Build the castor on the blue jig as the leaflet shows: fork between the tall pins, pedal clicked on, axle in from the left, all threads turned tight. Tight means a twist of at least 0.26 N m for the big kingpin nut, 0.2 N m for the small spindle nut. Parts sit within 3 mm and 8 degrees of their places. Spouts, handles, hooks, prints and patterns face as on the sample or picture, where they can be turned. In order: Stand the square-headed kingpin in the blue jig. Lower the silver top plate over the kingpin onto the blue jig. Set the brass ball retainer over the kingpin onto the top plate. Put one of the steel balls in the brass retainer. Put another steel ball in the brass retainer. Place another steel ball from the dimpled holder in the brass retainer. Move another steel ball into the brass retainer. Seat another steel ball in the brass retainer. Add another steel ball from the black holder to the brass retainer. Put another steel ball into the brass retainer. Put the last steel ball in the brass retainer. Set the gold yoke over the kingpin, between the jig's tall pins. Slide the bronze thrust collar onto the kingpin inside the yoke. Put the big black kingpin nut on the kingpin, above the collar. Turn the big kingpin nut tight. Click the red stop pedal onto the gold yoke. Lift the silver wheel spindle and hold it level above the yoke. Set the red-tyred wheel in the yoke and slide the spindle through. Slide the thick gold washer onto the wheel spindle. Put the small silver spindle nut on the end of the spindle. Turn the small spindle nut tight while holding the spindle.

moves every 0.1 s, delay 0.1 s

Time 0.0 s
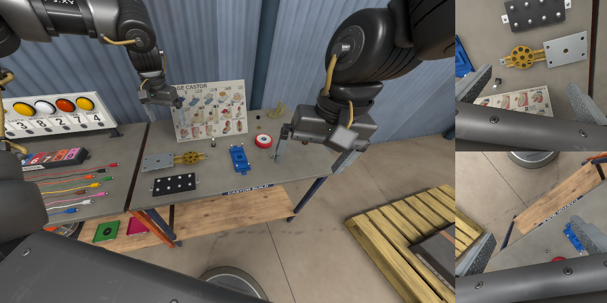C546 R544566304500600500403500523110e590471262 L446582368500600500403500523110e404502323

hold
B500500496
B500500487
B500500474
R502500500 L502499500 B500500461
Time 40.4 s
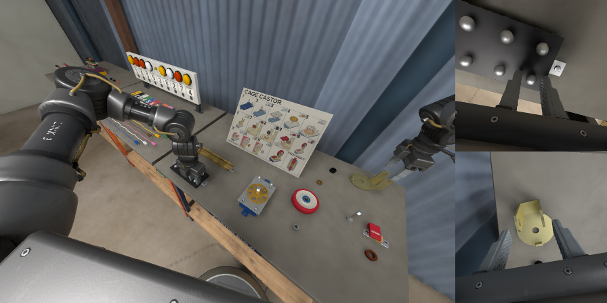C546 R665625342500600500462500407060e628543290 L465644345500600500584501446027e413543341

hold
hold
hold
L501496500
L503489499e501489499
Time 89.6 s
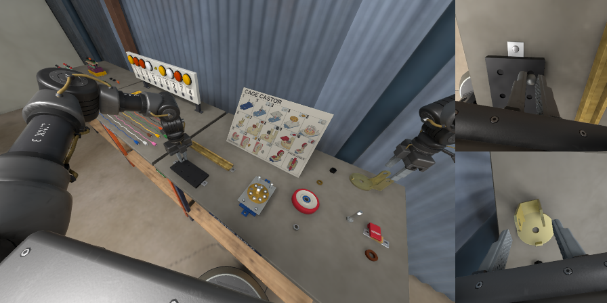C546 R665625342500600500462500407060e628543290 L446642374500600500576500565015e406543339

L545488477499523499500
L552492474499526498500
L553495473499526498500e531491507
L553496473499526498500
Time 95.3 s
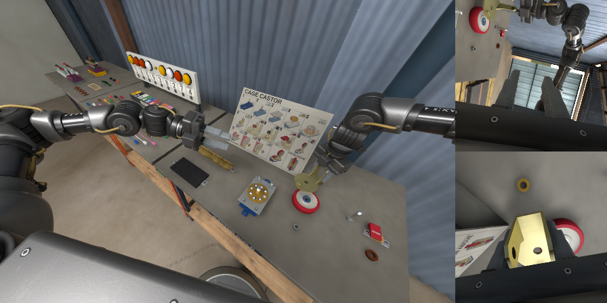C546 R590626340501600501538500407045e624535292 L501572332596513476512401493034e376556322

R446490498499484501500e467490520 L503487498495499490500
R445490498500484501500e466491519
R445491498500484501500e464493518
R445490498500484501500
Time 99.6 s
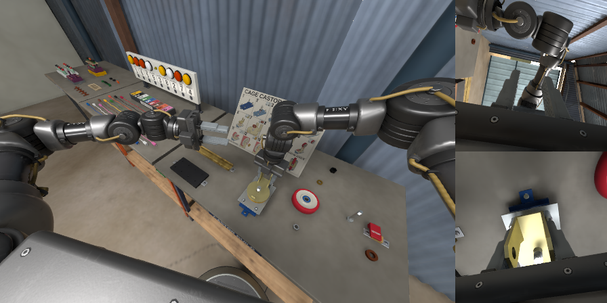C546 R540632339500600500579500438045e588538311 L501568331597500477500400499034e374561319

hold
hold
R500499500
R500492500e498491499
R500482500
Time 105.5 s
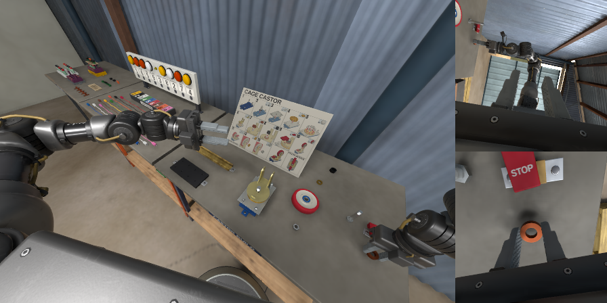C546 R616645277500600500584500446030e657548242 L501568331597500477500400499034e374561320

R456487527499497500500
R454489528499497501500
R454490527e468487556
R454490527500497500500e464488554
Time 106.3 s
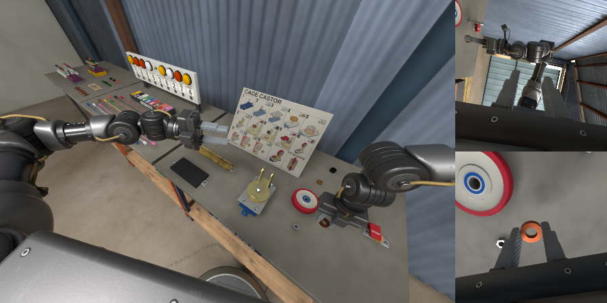C546 R581635299501600500588499452030e633538285 L501568331597500477500400499034e374561320

R454490528501497501500e458491531
R454490528500497501500
R454490528500497500500
R454491527500497500500
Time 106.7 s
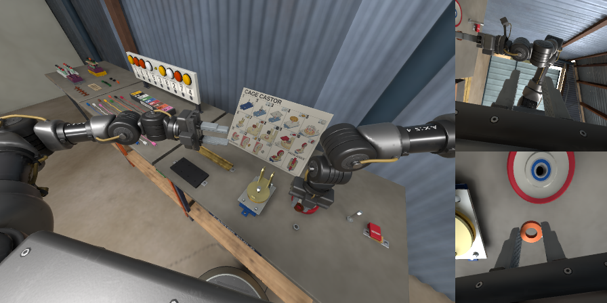C546 R562631310500600500590500456030e615535299 L501568331597500477500400499034e374561320

R454490528
R455492527501498500500
R456494527501497500500e456494514
R464499522
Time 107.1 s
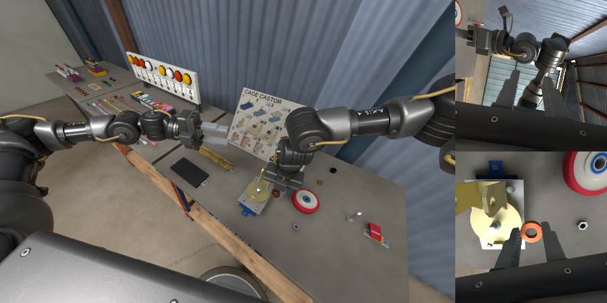C546 R543627322501600500591499459030e596533308 L501568331597500477500400499034e374561320

R476505515
R489507507
R497504502500499501500
hold
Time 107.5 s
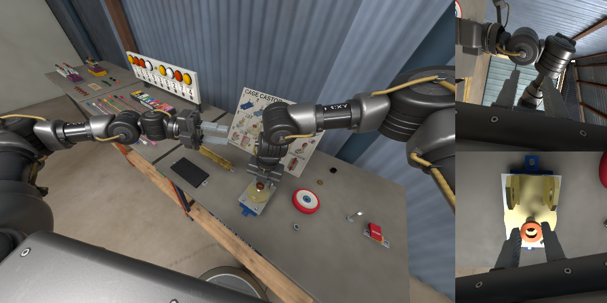C546 R532628328501600500592499460030e585534311 L501567331597500477500400499034e375561319

hold
hold
hold
hold
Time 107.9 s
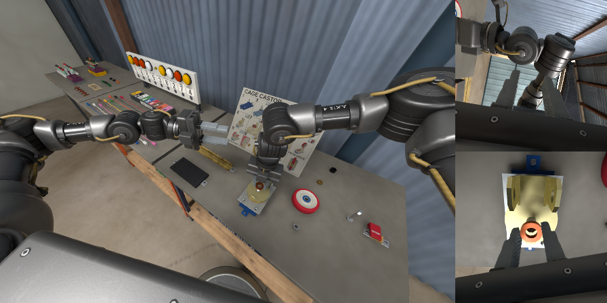C546 R532628329500600500592500461030e585534311 L501567331597500477500400499034e374561320

R501500499
hold
hold
hold
R500503500
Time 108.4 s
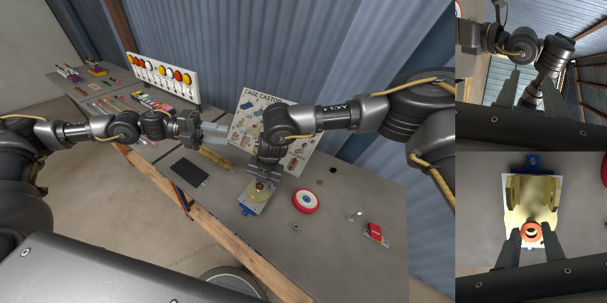C546 R532628328500600500592500461030e585534311 L501567331597500477500400499034e374561320

R500506500
R500506500
R500504500501500500500
hold
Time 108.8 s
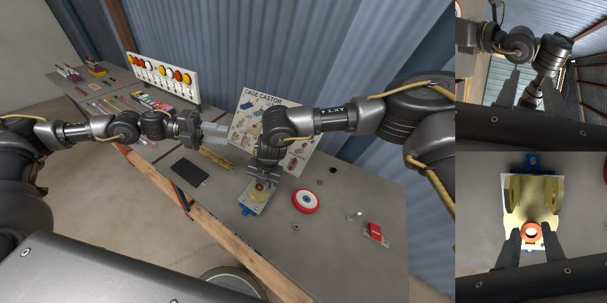C546 R532630328500600500592500461030e585536312 L501567331597500477500400499034e374561320

hold
hold
R501507500
R501514500
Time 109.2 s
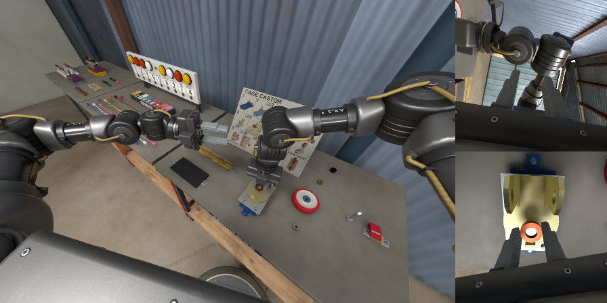C546 R532631328500600501592500461030e585536312 L501567331597500477500400499034e374561320

R500515500
R500510501
R500505500
hold
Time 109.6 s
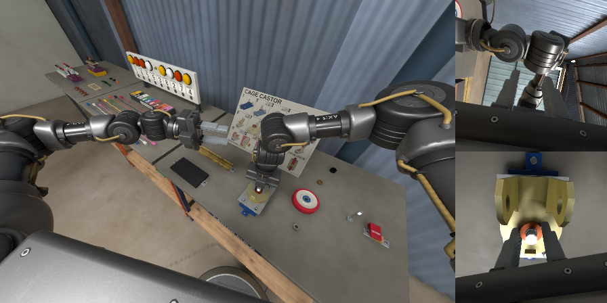C546 R532636329500600500592500461030e584540312 L501567331597500477500400499034e374561319

hold
hold
R500501500499500500512
hold
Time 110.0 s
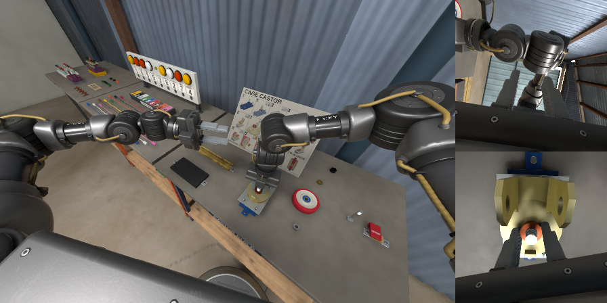C546 R532636329500600500592500461030e584540312 L501567331597500477500400499034e374561320

hold
hold
R501498500
R500492500
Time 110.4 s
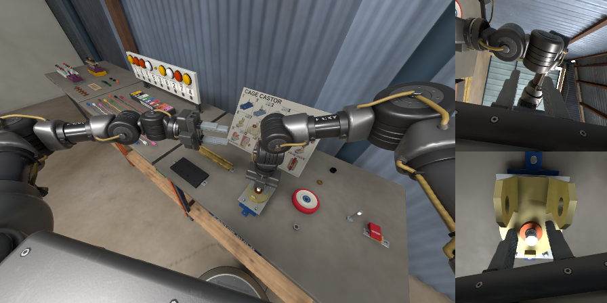C546 R532636329500600500592500461042e584540312 L501567331597500477500400499034e374561320

R501484499
R508473496501499500500
R518467493501497500497
R533480487500493500500
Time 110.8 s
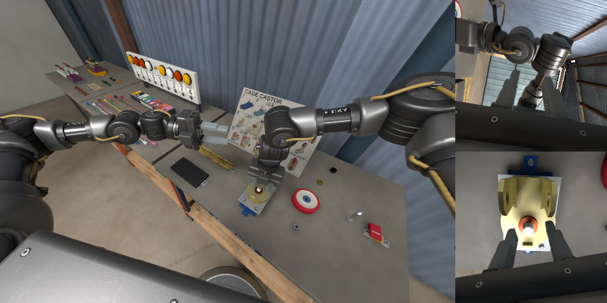C546 R534628328500600501593500462042e586536311 L501567331597500477500400499034e374561319

R545498483499491500500e541493485
R553509487499490500500
R554511495500490500500
R553511503500491500500
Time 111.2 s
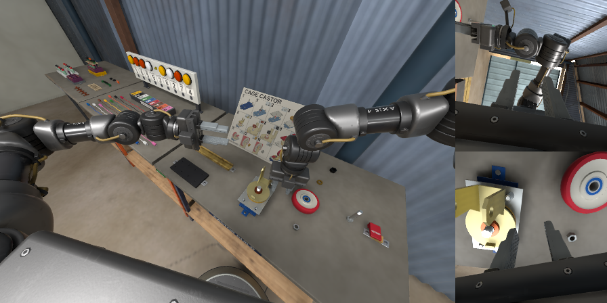C546 R552627323500600500597500474039e602532305 L501567331597500477500400499034e374561320

R553510509500492499500
R552508515500493499500
R551507520500494500500e524502484
R551507524500495500500
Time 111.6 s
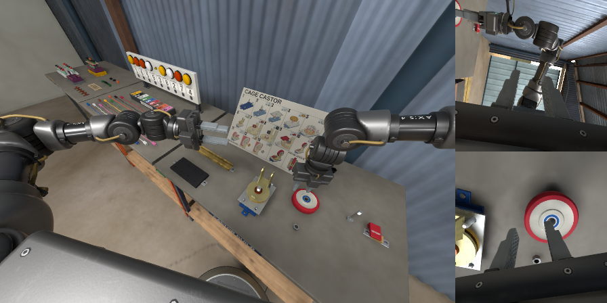C546 R574631327500600500599500485039e618535297 L501567331597500477500400499034e374561320

R549506527500495500500
R546505529500495499500
R545504531500496499500
R545505531501496500500
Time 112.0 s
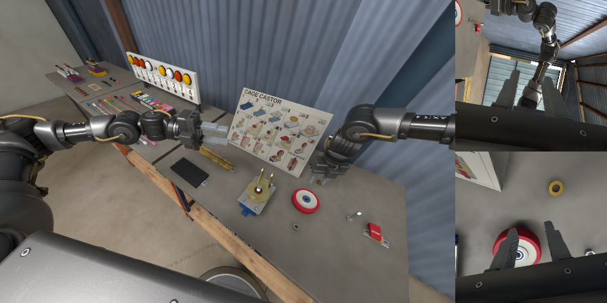C546 R594634338500600500600500492039e624536293 L501568331597500477500400499034e374561320

R545505531501496500500
R547505531501495499500
R545505531500495499500e488517512
R543507531500496500500e481525517
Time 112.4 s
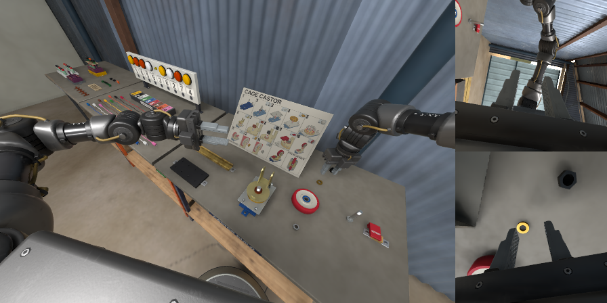C546 R613636351500600500600500498039e622539295 L501568331597500477500400499034e374561320

R539511528500497500500e475529521
R528513520501497499500e476527516
R515512511e483523511
R506508504e491513505
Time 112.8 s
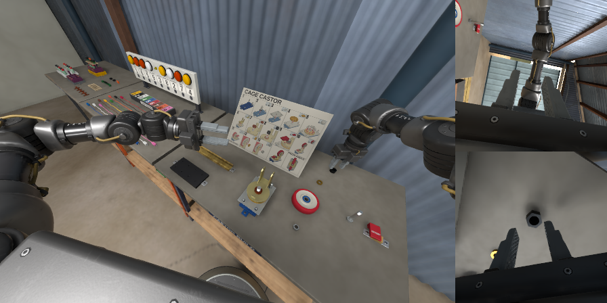C546 R627641360500600500600500503039e613550302 L501568331597500477500400499034e374561319

hold
R500500501
hold
hold
R500506500500499500500
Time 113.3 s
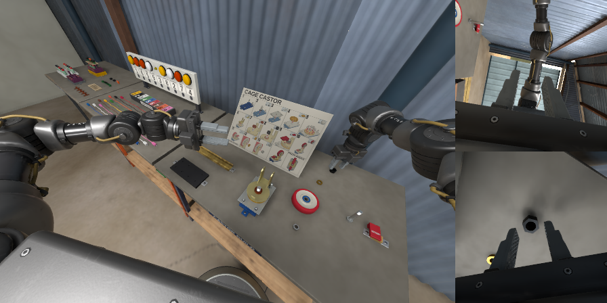C546 R628642361500600500600500503039e611554303 L501568331597500477500400499034e374561320

R500512500
R500516500
R500515500
R500509501
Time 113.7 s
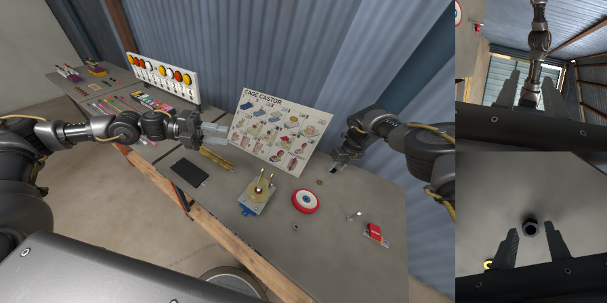C546 R628646361500600500600500504039e610557304 L501568331597500477500400499034e374561320

hold
hold
hold
hold
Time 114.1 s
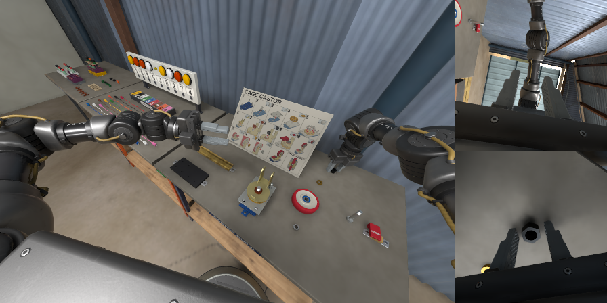C546 R628648362500600500600500504039e609559304 L501568331597500477500400499034e374561320

R500500500500500500479
hold
hold
hold
hold
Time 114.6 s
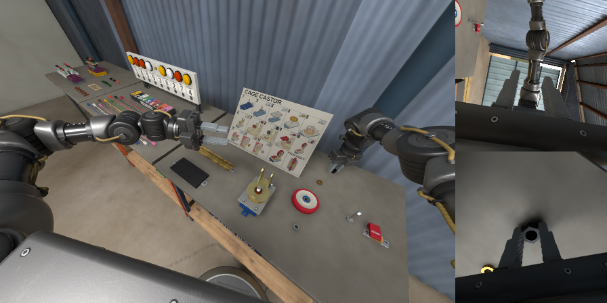C546 R628648362500600500600500504023e609559304 L501568331597500477500400499034e374561320

hold
R500498499
R499492497500499500500
R499486493500498500500
R495483479499493501500e533481481
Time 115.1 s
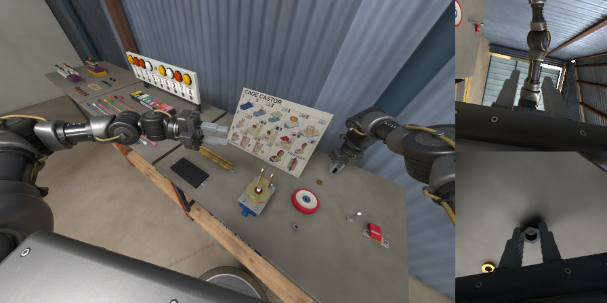C546 R628646361501600500600499505023e610557303 L501568331597500477500400499034e374561319

R492482465499489501500
R489483453500485500500
R487486448500482500500e547477457
R482488446500480501500e537481461
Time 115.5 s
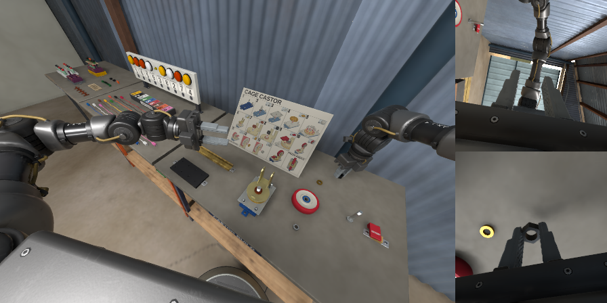C546 R624640346501600501598499521023e627548292 L501568331597500477500400499034e374561320

R477488447499478501500
R470486453499476501500
R465485458499474500500
R458485466499472500500
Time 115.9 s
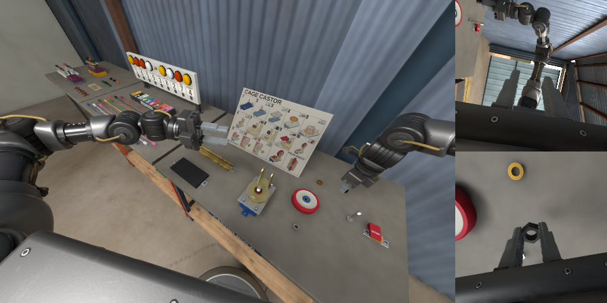C546 R614634326500600501586499551023e640541278 L501568331597500477500400499034e374561320

R452484474499471500500
R447484484499471500500
R445484492498471500500e474483526
R444485500498472501500e467483531
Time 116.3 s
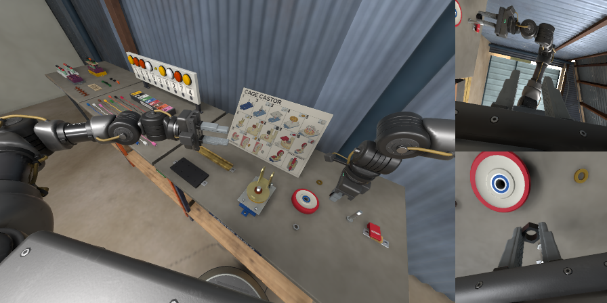C546 R595627317501600501559499581023e638536279 L501568331597500477500400499034e374561320

R444485506499474501500
R445486509500475500500
R446486511500475500500
R446486512500475500500
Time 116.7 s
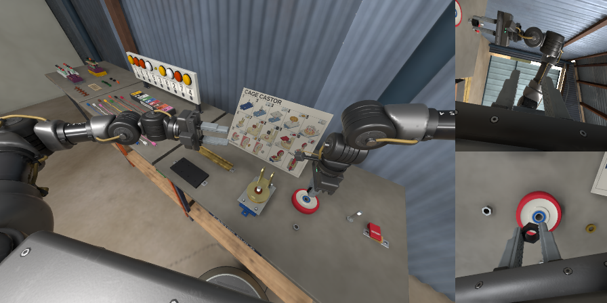C546 R572622320501600500525500597023e624530292 L501568331597500477500400499034e374561320

R445486512500475501500
R445486511500475500500e452486521
R446486511500476500500e450486518
R448492511500477500500e451491516
